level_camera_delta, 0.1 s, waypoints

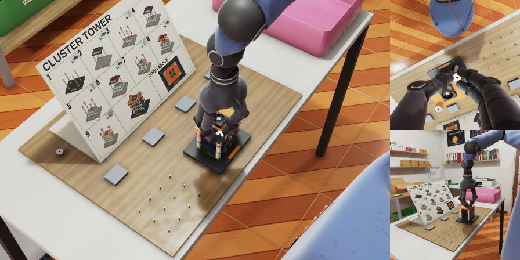R 63 949 753, 1 100 0, -91 1 -40, 5, tips 0 -14 177, 15 13 179, -15 13 178. Camera 1088, 0 78 62, 100 0 0

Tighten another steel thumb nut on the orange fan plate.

R500500498500550500498t500502500i500501500m500499500
